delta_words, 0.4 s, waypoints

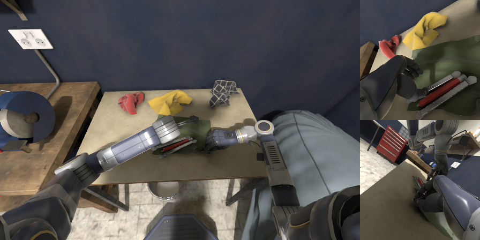R 125 578 308, -52 85 -2, -85 -53 -3, 0, tips 16 46 123, 22 58 126, 4 44 124, -13 47 122, -28 49 109. L -48 547 368, 8 100 2, 34 0 -94, 37, tips 15 -22 124, 21 -74 125, 4 -73 125, -12 -72 122, -28 -75 109. Base. Head -3 50. Camera 1402, 0 77 64, 100 0 0

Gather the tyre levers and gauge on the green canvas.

R right 0t502518491i499487495m500497498r500500500l500501500 L right 1 down 5 tipnear 1 tipleft 3 close 8t500495499i500506500m500503500r500502500l500503500 B500500500
